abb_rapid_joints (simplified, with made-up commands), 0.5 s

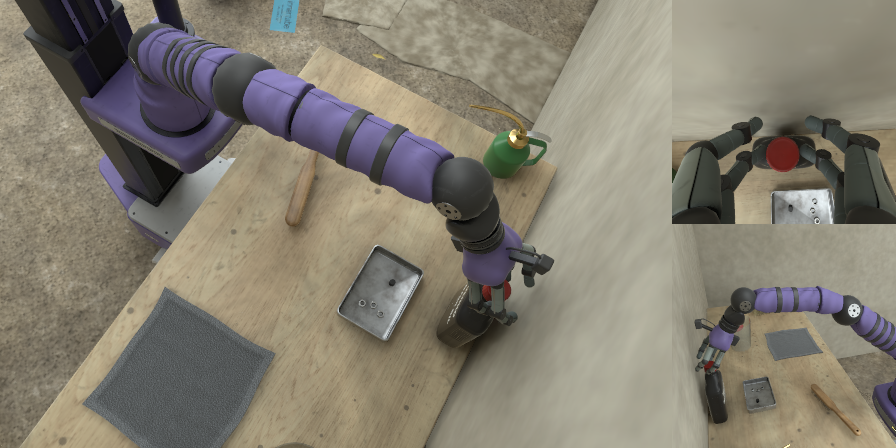R joints 23 49 36 40 -28 61 92, 815 -116 236, 58 -2 -81, -4 -100 0, 46, tips 18 -31 146, 18 31 146, -18 26 146, -18 -28 147. Torso joints 462. Camera 648 -450 1034, -13 34 -93, 86 50 6
MoveAbsJ [22.6,49.0,36.0,40.3,-27.5,60.6,92.2], v10, fine, tool0;
g_MoveTo 46.4;
Set_thumb [18.4,-31.0,146.3];
Set_index [18.4,31.4,146.5];
Set_middle [-18.4,26.0,146.2];
Set_ring [-18.4,-27.9,146.6];
Set_torso [462.4];

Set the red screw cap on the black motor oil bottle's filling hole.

MoveAbsJ [21.7,49.5,35.9,37.2,-27.5,62.8,91.5], v30, fine, tool0;
g_MoveTo 48.4;
Set_thumb [18.4,-32.4,146.3];
Set_index [18.4,33.0,146.5];
Set_middle [-18.4,27.8,146.3];
